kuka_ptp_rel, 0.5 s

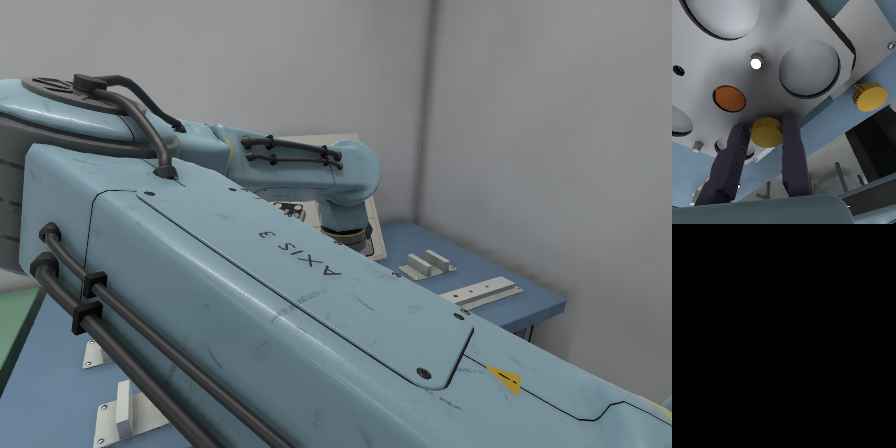R joints -37 74 -81 105 48 94 126, 564 -62 57, -1 1 -100, -62 -78 0, 32. Torso joints 539. Base. Camera 135 170 361, 83 -43 -34, -46 -89 1

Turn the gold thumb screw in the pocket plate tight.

PTP_REL {A1 4.52, A2 -9.77, A3 12.63, A4 -3.49, A5 -4.69, A6 -14.34, A7 -48.34}
SET_torso({t1 -0.8})
